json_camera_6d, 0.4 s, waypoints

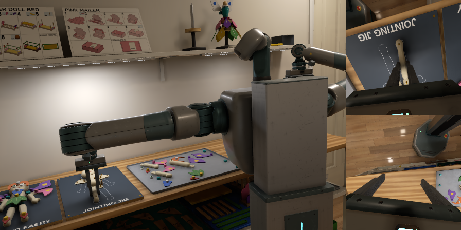R 664 -74 1503, 8 98 18, -98 11 -18, 128. L -355 350 1294, 8 98 18, -94 13 -32, 21. Base. Camera 1356, -8 -98 -18
{"right": {"position": [0.664, -0.074, 1.503], "rotation": [0.192, 0.158, -0.968, -0.978, 0.107, -0.177], "gripper": 0.128}, "left": {"position": [-0.355, 0.350, 1.294], "rotation": [0.335, 0.145, -0.931, -0.939, 0.131, -0.318], "gripper": 0.021}, "base": [0.000, 0.000, 0.000]}

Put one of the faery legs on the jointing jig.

{"right": {"position": [0.664, -0.074, 1.503], "rotation": [0.192, 0.158, -0.969, -0.978, 0.106, -0.177], "gripper": 0.128}, "left": {"position": [-0.354, 0.350, 1.294], "rotation": [0.335, 0.145, -0.931, -0.939, 0.131, -0.318], "gripper": 0.033}, "base": [0.000, 0.000, 0.000]}
